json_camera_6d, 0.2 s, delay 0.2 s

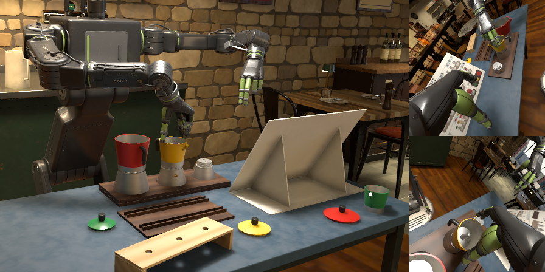R -92 -2 1544, -6 97 26, 51 -19 84, 96, tips 15 -11 123, 24 105 125, 6 105 125, -10 40 66, -21 39 59. L 142 -129 1751, -6 96 26, 20 -24 95, 96, tips 16 11 123, 23 -105 124, 6 -105 126, -10 -40 66, -22 -39 60. Base. Camera 567, 6 -96 -26
{"right": {"position": [-0.092, -0.002, 1.544], "rotation": [-0.857, -0.181, 0.483, 0.512, -0.190, 0.838], "gripper": 0.096, "thumb": [0.015, -0.011, 0.123], "index": [0.024, 0.105, 0.125], "middle": [0.006, 0.105, 0.125], "ring": [-0.010, 0.040, 0.066], "little": [-0.021, 0.039, 0.059]}, "left": {"position": [0.142, -0.129, 1.751], "rotation": [-0.978, -0.109, 0.177, 0.199, -0.242, 0.950], "gripper": 0.096, "thumb": [0.016, 0.011, 0.123], "index": [0.023, -0.105, 0.124], "middle": [0.006, -0.105, 0.126], "ring": [-0.010, -0.040, 0.066], "little": [-0.022, -0.039, 0.060]}, "base": [0.000, 0.000, 0.000]}

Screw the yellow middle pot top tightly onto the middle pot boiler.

{"right": {"position": [-0.093, 0.018, 1.550], "rotation": [-0.986, -0.097, 0.139, 0.159, -0.241, 0.958], "gripper": 0.092, "thumb": [0.015, -0.003, 0.124], "index": [0.024, 0.097, 0.126], "middle": [0.006, 0.097, 0.125], "ring": [-0.010, 0.040, 0.066], "little": [-0.021, 0.039, 0.059]}, "left": {"position": [0.143, -0.129, 1.752], "rotation": [-0.978, -0.110, 0.177, 0.199, -0.241, 0.950], "gripper": 0.096, "thumb": [0.015, 0.012, 0.124], "index": [0.024, -0.106, 0.124], "middle": [0.006, -0.105, 0.126], "ring": [-0.010, -0.040, 0.066], "little": [-0.021, -0.039, 0.059]}, "base": [0.000, 0.000, 0.000]}
